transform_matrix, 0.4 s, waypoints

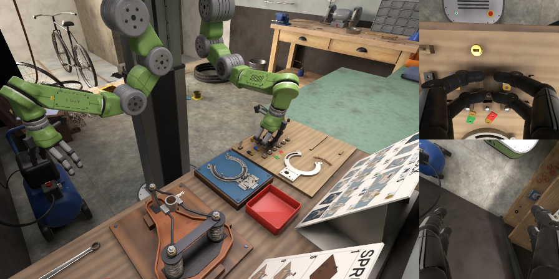R 69 -525 845, 0 0 -100, 87 50 0, 126, tips 18 -74 147, 18 74 147, -18 74 147, -18 -74 147. L 457 114 819, -14 1 -99, 2 100 0, 11, tips 18 13 130, 18 -14 130, -18 -14 131, -18 13 130. Base. Camera 838 -564 1365, -59 57 -58, 69 72 1
right matrix: -0.501 0.866 -0.003 0.069 0.866 0.501 0.003 -0.525 0.004 -0.001 -1.000 0.845; gripper: 0.126; thumb: 0.018 -0.074 0.147; index: 0.018 0.074 0.147; middle: -0.018 0.074 0.147; ring: -0.018 -0.074 0.147
left matrix: -0.990 0.015 -0.141 0.457 0.015 1.000 0.007 0.114 0.141 0.004 -0.990 0.819; gripper: 0.011; thumb: 0.018 0.013 0.130; index: 0.018 -0.014 0.130; middle: -0.018 -0.014 0.131; ring: -0.018 0.013 0.130
base: 0.000 0.000 0.000

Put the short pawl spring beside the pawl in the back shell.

left matrix: -0.990 0.015 -0.141 0.457 0.014 1.000 0.006 0.114 0.141 0.004 -0.990 0.819; gripper: 0.000; thumb: 0.018 0.007 0.131; index: 0.018 -0.006 0.131; middle: -0.018 -0.006 0.131; ring: -0.018 0.005 0.131
